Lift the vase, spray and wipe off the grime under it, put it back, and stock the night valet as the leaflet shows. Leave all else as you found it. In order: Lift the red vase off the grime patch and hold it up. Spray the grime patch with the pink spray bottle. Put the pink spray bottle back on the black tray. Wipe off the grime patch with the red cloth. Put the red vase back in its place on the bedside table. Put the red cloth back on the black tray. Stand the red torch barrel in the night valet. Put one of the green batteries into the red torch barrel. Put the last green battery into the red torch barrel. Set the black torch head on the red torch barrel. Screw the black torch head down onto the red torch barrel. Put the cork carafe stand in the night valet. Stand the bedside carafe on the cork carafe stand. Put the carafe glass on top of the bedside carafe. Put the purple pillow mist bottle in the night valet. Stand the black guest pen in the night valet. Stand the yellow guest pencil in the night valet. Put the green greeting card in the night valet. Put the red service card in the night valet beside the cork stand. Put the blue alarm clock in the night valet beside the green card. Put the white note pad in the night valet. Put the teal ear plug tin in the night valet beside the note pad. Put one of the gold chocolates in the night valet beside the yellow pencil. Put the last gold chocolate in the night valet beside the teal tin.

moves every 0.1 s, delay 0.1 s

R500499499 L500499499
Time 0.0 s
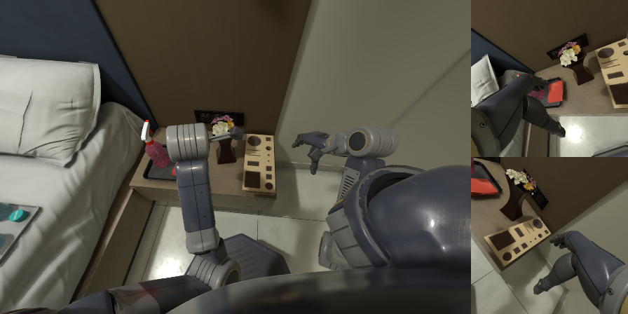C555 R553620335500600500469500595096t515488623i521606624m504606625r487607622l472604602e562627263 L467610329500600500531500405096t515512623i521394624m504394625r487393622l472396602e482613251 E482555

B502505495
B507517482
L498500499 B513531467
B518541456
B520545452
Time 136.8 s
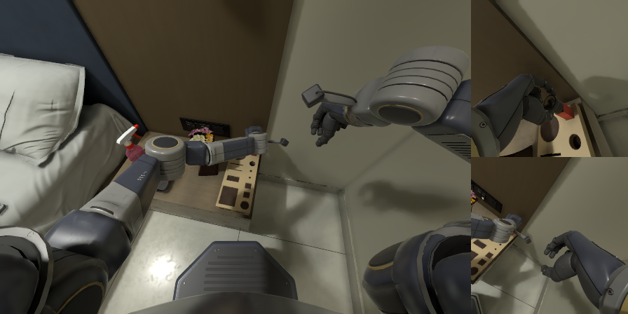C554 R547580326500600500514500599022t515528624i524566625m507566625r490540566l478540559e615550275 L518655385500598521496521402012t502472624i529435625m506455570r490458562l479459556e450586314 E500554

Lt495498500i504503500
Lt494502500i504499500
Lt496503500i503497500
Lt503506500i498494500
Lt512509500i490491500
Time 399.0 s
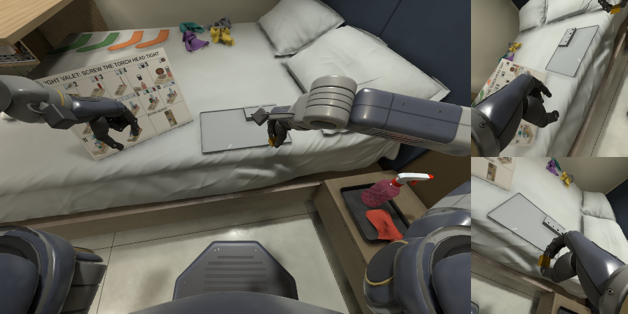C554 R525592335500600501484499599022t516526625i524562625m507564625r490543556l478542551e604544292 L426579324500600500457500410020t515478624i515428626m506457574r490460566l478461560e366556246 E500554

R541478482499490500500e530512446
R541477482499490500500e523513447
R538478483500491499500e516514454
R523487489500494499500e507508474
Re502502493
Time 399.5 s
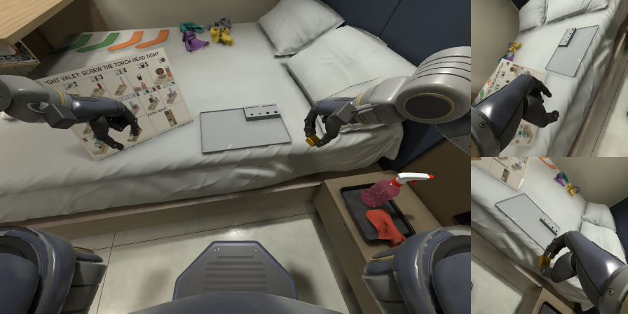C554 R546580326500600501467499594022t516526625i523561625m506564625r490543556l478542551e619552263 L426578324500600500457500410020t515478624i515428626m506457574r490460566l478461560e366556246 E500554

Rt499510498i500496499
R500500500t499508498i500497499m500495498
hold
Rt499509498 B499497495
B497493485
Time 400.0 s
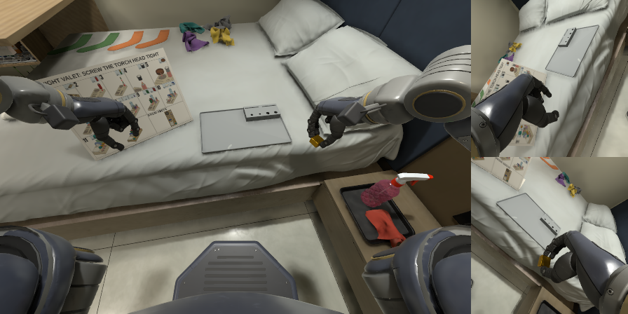C554 R547580326501600501466500594022t515525625i524561625m506564625r490543556l478542551e620553262 L426579324500600500457500410020t515478624i515428626m506457574r490460566l478461560e366556246 E500554

B494488474
B492483465
B490479456
B488475448
B486472441
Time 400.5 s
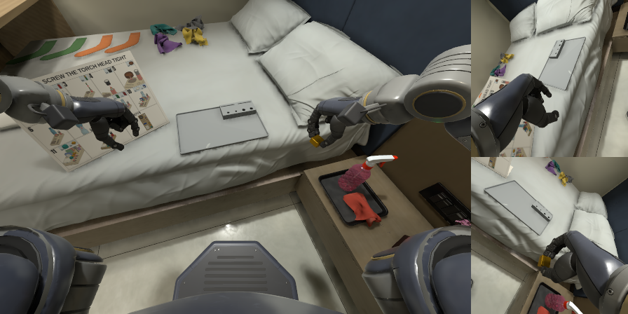C554 R547580326501600500466500594022t515525625i524561625m506564625r490543556l478542551e618553264 L426579324500600500457500410020t515478624i515428626m506457574r490460566l478461560e364556243 E500554

B484469434
B483467429
B482465426
B481464424
B481464422
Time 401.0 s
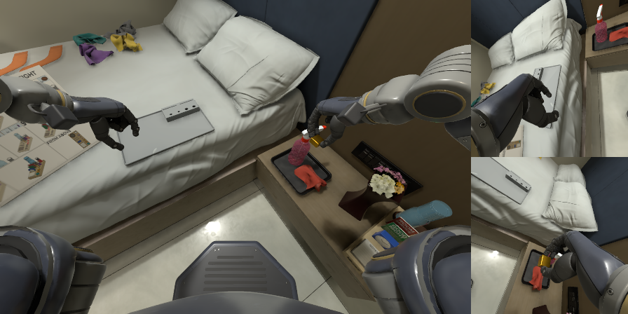C554 R547580326501600500466500594022t515525625i524561625m506564625r490543556l478542551e616553266 L426579324500600499457500410020t515478624i515428626m506457574r490460566l478461560e363556242 E500554

B482464422
B482465425
B482467429
B484469433
B486471439
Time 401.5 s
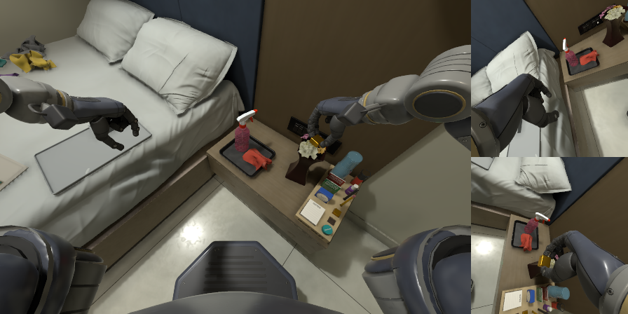C554 R547580326500600501466500594022t515525625i524561625m506564625r490543556l478542551e617553265 L425579324500600500457500410020t515478624i515428626m506457574r490460566l478461560e363556243 E500554

B487474446
B489478454
B492483463
B494487473
B496492482
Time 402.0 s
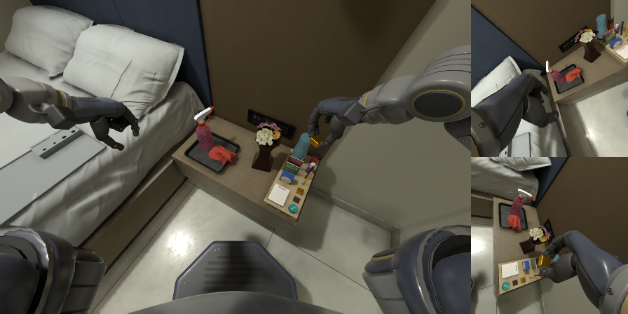C554 R547580326500600501466500594022t515525625i524561625m506564625r490543556l478542551e618553263 L425579324500600500457500410020t515478624i515428626m506457574r490460566l478461560e365556245 E500554

hold
hold
hold
hold
hold
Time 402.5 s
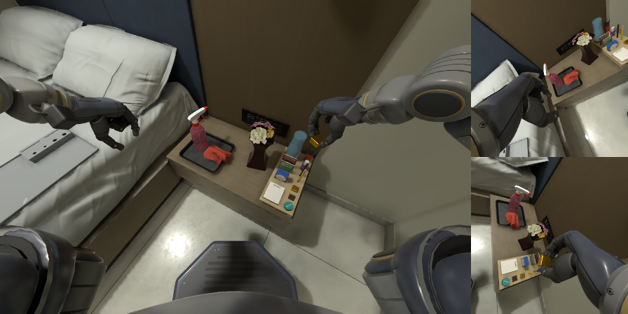C554 R547580326501600500466500594022t515525625i524561625m506564625r490543556l478542551e620553261 L426579324500600500457500410020t515478624i515428626m506457574r490460566l478461560e366556246 E500554

R502522499500495499500
R504544499500490497500
R505551499500488497500t500510498m500493497e500535486
R505551499500488497500t500511497e499530484
R505551499500488497500t501512497i499496499m500492497e497527485
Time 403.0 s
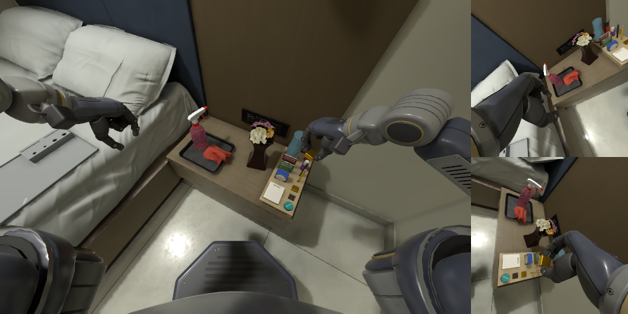C554 R549598326504600500452502588022t515525625i524561625m506564625r490543556l478542551e620564258 L426579324500600500457500410020t515478624i515428626m506457574r490460566l478461560e366556246 E500554

R505550499500488497500t501513497
R505550499500489497500
R505550499500489497500t500513497
R504550498500488497500e495517491
R504550498500488497500e496513494
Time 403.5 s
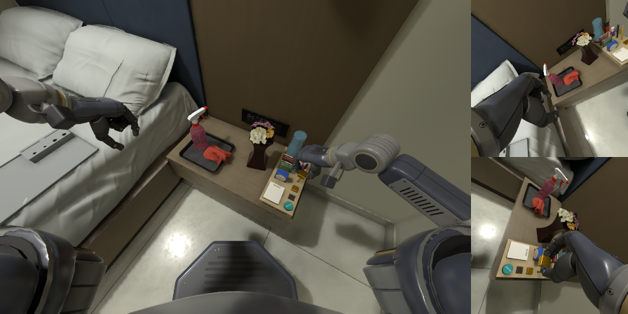C554 R551627326510600501434506575022t515526624i523561625m506564625r490543556l478542551e617579250 L426579324500600500457500410020t515478624i515428626m506457574r490460566l478461560e366556246 E500554

R505550499500488497500e495514497
R505550499500489497500e494514500
R505550499500489497500e494513503
R504549499501489497500e494512506
R503546499501491498500e493513506
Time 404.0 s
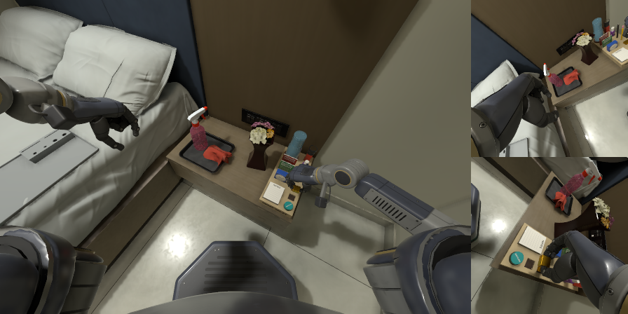C554 R554656326515599503419510558022t515526624i523561625m506564625r490543556l478542551e614587249 L426579324500600500457500410020t515478624i515428626m506457574r490460566l478461560e366556246 E500554

R503540499500493498500
R502524500
R500509500
Rt499510498m500493497
Rt499508498i500497499m500494497
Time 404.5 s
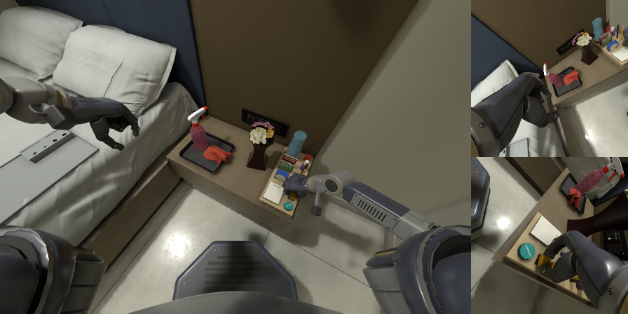C554 R555671325517598505415512551022t515526624i523561625m506564625r490543556l478542551e612592252 L426579324500600500457500410020t515478624i515428626m506457574r490460566l478461560e366556246 E500554

hold
Ri500498499m500494498
hold
hold
R500502500501503501500
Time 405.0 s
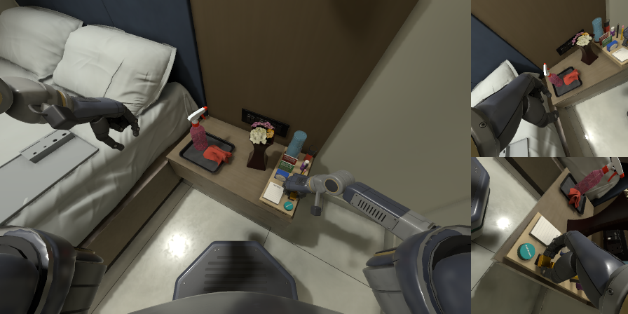C554 R555670326517598505415512552022t515525624i524561625m506564625r490543556l478542551e612592252 L426579324500600500457500410020t515478624i515428626m506457574r490460566l478461560e366556246 E500554

R500505501501506501500
R500505500501505500500
R499503499
R497502499
R496501499500500501500
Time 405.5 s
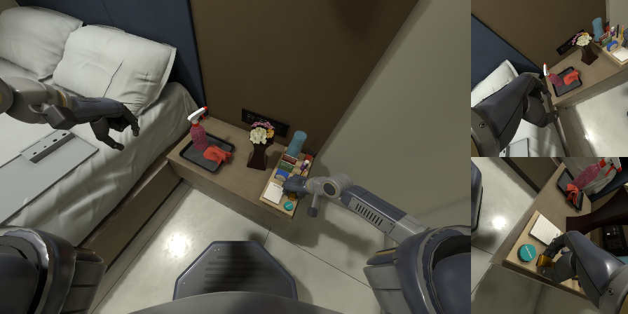C554 R555673326517598505419511557022t515525624i524561625m506564625r490543556l478542551e610595250 L426579324500600500457500410020t515478624i515428626m506457574r490460566l478461560e366556246 E500554

R498501498499500504500
R501502499498500507500t500510498
R504502501497500510500t500511498
R505502502497500512500
Rt501512498i500497500
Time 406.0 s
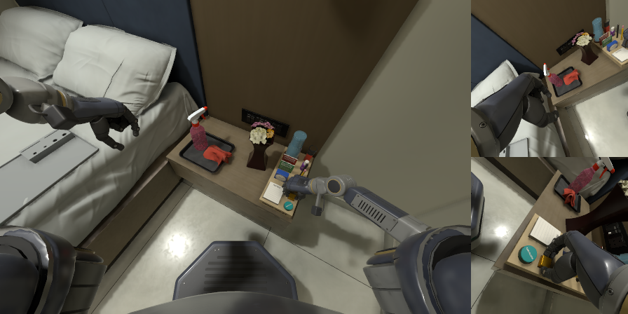C554 R555674326504600501418503557022t514525624i524561625m506563625r490543556l478542551e610595249 L426579324500600500457500410020t515478624i515428626m506457574r490460566l478461560e366556246 E500554

R501500500500500502500m500494497e501499501
Rt500513497i499496499
Rm499493497
Rt500510498m499495498
Rt500503500i500499500m500498500
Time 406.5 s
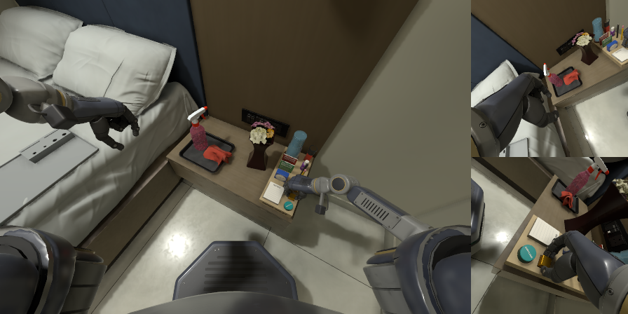C554 R555674326500600501418500557021t515526624i523561625m506563624r490543556l478542551e611595249 L426579324500600500457500410020t515478624i515428626m506457574r490460566l478461560e366556246 E500554

Rt500499500i501501500m501501500
R501501500t500498500i501502500m501502500
R501501500t500497500i500504500m500504500
Rt500495500i500505500m500504500
Rt500494500i500508500m500506500r500498504l500498504
Rt500494500r500499504l500499503
Rr500498507l501498506
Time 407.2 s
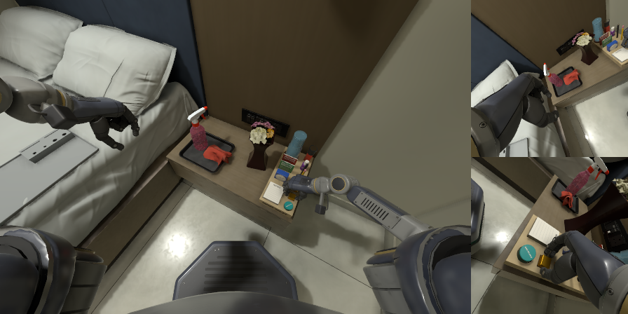C554 R555674326500600501418500557031t515522624i524568625m507568625r490543556l478541551e611595249 L426579324500600500457500410020t515478624i515428626m506457574r490460566l478461560e366556246 E500554

Rm499503501l501499503
R500497499r500500504l500500502
R499478499500501500500m499503501r500500502l500500502
R499456500500502500500t500503500m500501500r500500502
R498447499500505501500t500504500m500499500e513473497
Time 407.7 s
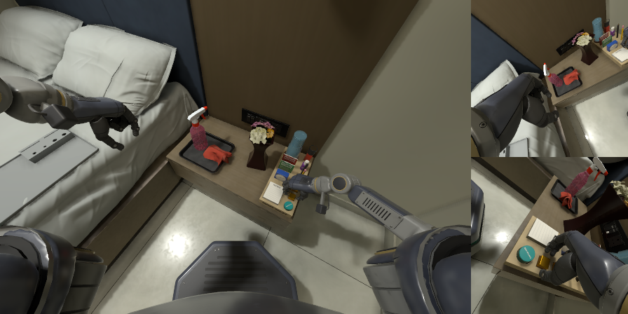C554 R555670326500600501418500557039t515518624i524571625m506572626r490541564l478540557e612593248 L426579324500600500457500410020t515478624i515428626m506457574r490460566l478461560e366556246 E500554

R496447499500508501500r500500502l501500502
R495447500500510500500
R495447500499510500500
R496448500499509500500
R495448499500509500500e507475503
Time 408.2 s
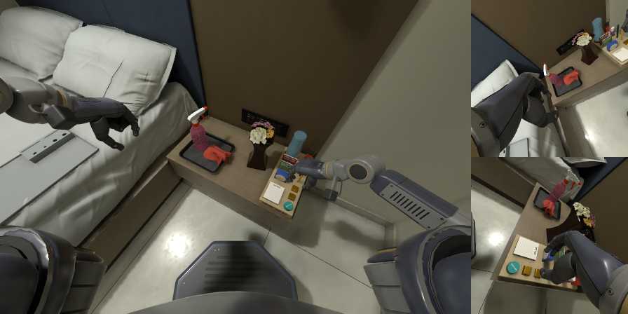C554 R553640326500600501427500569035t515522624i524572625m506572625r490541566l479539559e618579247 L426579324500600500457500410020t515478624i515428626m506457574r490460566l478461560e366556246 E500554

R495448499500510501500e506473504
R495448500500510501500e506472505
R495447500500509500500
R495447499499509500500
R495448499499510501500e502468510
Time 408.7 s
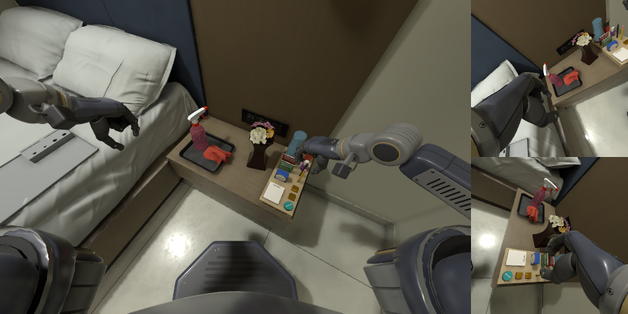C554 R551611326500600501441499581035t515522624i524572625m506572625r490541566l479539560e621564249 L426579324500600500457500410020t515478624i515428626m506457574r490460566l478461560e366556246 E500554

R495448500500510501500e500464508
R496448500500509500500
R496451499500508500500
R497470499500505500500
hold
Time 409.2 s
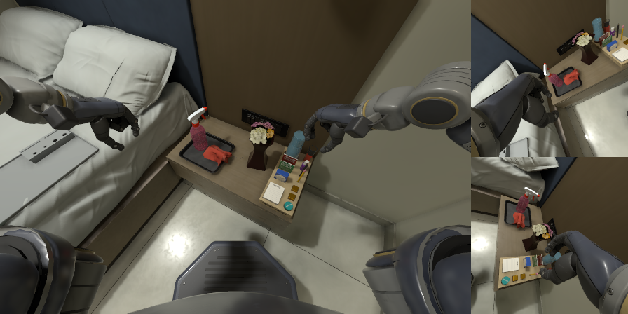C554 R548583326500600501456499590035t515522624i524572625m506572625r490541566l479539560e620546254 L426579324500600500457500410020t515478624i515428626m506457574r490460566l478461560e366556246 E500554

hold
hold
hold
hold
Rt500492500i499509500m500509500 Lt500508500i500493499
Rt500483500i499517500m500517500 Lt500516500i500484499
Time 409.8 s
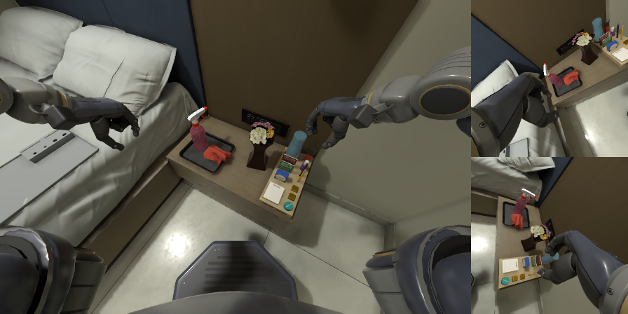C554 R548580326500600500457500591035t515521624i524572625m506572625r490541566l479539560e620544254 L426579324500600500457500410021t515478624i515428626m506457574r490460566l478461560e366556246 E500554

Rt500476500i500524500m500524500 Lt500524500i500477499
R500499499t500474499i500522500m500526500 Lt500525500i500478500
Rt500481498i500516499m500519499 Lt500520499i500483499
Li500489498
Ri500505499
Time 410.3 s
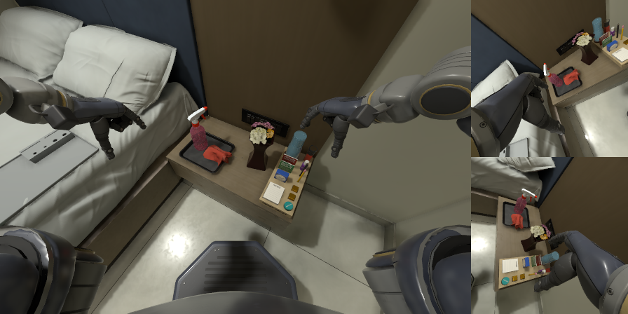C554 R548580326500600500457500591096t515490624i524602625m506604625r490541566l479539560e620544254 L426579324500600500457500410067t515509624i515398625m506457574r490460566l478461560e366556246 E500554

Rm500501500
hold
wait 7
L499500499
hold
hold
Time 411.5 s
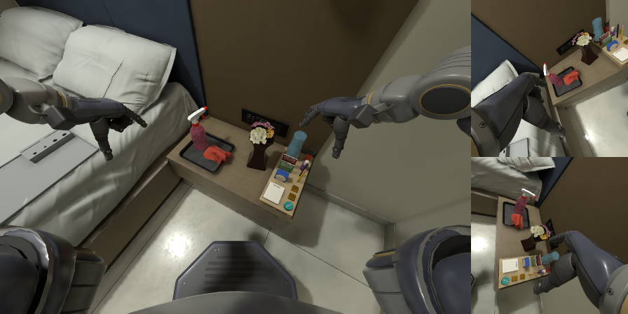C554 R548580326500600500457500591096t515488623i524606624m506606625r490541566l479539560e620544254 L425579324500600500457500410071t515512623i515394623m506457574r490460566l478461560e366556246 E500554

hold
hold
hold
hold
hold
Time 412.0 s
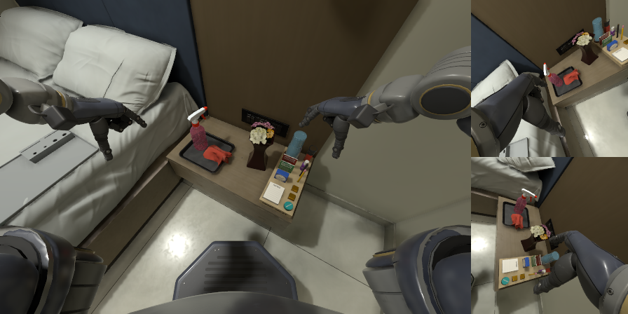C554 R548580326500600500457500591096t515488623i524606624m506606625r490541566l479539560e620544254 L425579324500600500457500410071t515512623i515394623m506457574r490460566l478461560e366556246 E500554

hold
hold
hold
hold
hold
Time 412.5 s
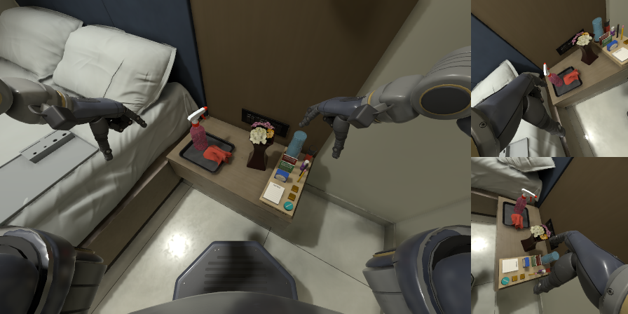C554 R548580326500600500457500591096t515488623i524606624m506606625r490541566l479539560e620544254 L425579324500600500457500410071t515512623i515394623m506457574r490460566l478461560e366556246 E500554

done
